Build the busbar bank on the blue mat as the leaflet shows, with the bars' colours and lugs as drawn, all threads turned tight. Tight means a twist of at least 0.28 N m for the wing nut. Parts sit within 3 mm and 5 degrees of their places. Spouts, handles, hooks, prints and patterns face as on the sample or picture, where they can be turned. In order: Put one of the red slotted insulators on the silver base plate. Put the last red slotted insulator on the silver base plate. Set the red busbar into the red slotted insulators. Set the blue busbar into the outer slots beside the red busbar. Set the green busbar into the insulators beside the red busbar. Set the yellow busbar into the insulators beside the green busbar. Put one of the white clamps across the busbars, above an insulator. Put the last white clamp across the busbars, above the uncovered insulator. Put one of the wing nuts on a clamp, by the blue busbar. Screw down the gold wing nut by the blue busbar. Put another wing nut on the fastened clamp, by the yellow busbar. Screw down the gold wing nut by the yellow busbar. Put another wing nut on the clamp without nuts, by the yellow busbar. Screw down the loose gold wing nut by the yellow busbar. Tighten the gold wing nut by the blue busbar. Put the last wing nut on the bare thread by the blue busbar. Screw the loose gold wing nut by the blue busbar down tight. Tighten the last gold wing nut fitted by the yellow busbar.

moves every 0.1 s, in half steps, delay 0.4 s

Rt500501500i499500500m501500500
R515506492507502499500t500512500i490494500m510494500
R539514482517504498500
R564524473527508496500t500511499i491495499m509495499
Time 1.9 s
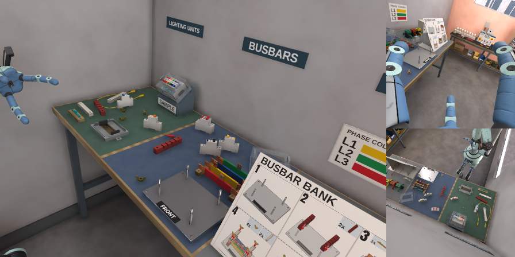C530 R388583424585511449447522418142t500418647i571541647m429541647e325534382

R582532464534510495500t500507499i491495499m509495499
R594536459539510495500t500506500i490495500m510495500
R595536457540510496500t500505500i490494500m510494500
R593534456541510495500t500506500i489494500m511494500
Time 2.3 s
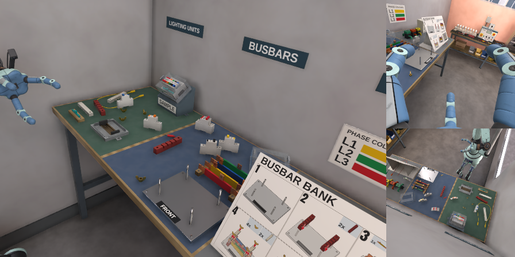C530 R394585422584515448446530421126t500429647i561535647m439535647e324533382

R593534456539510494500t500507500i490494500m510494500
R593536456541512495500t500508500i490494500m510494500
R593538456541512495500t500508500i490494500m510494500
R596536455541510495500t500508500i490494500m510494500
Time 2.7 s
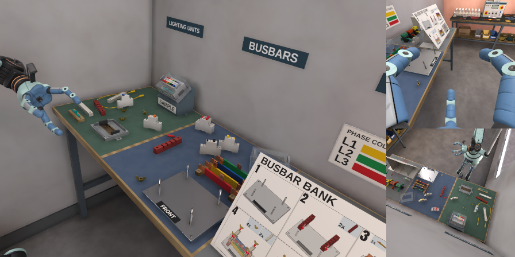C530 R413593413580527446441552439104t500437647i551529647m449529647e322533384

R593536456541510495500t500509500i490494500m510494500
R591536455539510494500t500510500i491495500m509495500
R594538455539510494500t500512500i496497500m504497500
R593538456541510495500t500512500i497498500m503498500
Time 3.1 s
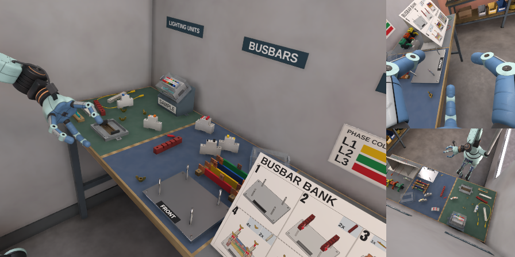C530 R434602403576541449438570464080t500446646i539523647m461523647e325534390

R593536456541510495500t500501500m502499500
R594536455539512494500t500509498i485492495m515492495
R591538455539512494500t500505500i499500500m501500500
R585542463548516496500t500515496i485492494m514492494
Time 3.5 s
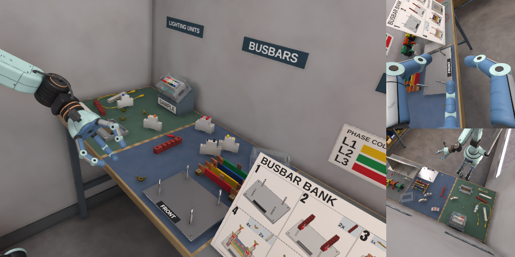C530 R454610394573552457439579492058t500459647i530517647m470517647e335537395

R577544473556526496500t500501501i506504502m493504502
R532536503555534499500i506503502m494503502
R469520542545538505500
R425504565536538510500
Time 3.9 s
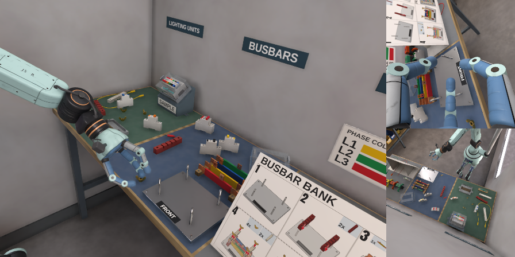C530 R474619385572562467443579523042t500467646i523514645m477514645e350542395

R414500570528534510500
R415502566525532513500
R415502566525532513500
R415500568525532513500
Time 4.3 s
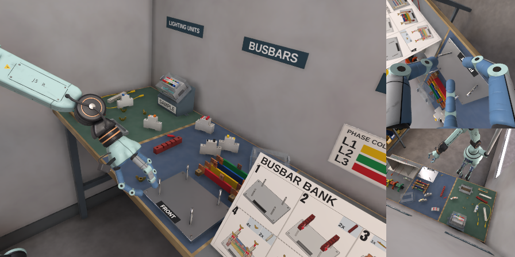C530 R475625389563573474454562564048t500468647i527516647m472516647e358547395

R413500567525532513500
R415500566525530513500
R415500566525530513500
R415500566525530513500
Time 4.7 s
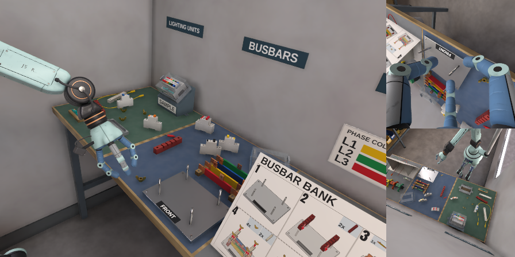C530 R456626404550583475468544584049t500467647i528516647m472516647e349542397

R414500565524532515500
R415500564524532515500
R414502565525532513500
R414500565525530513500
